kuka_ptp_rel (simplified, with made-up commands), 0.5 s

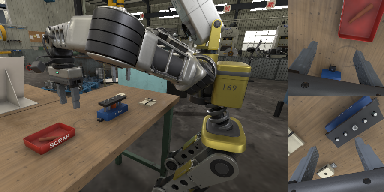R joints 119 -7 -98 70 -59 89 105, 399 111 1028, 1 1 -100, 50 86 1, 64. L joints -44 117 49 94 109 -91 -73, 433 382 991, 0 0 -100, 99 -12 0, 64. Torso joints 338. Base. Camera 4 704 1181, 39 -86 -32, -91 -42 2

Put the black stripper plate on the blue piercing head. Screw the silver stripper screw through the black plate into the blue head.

R: PTP_REL {A1 0.79, A2 6.37, A3 3.18, A4 9.19, A5 -0.65, A6 1.51, A7 -11.98}
